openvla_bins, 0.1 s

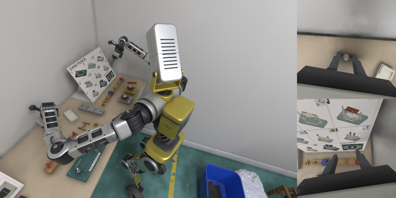R -302 -309 1182, -54 61 58, 8 -65 76, 56. L -622 158 873, -50 53 69, 40 -56 72, 36. Base. Camera 787, 13 -75 -65

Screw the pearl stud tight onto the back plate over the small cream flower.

128 128 128 128 128 128 130 128 128 128 128 128 128 33 128 128 128
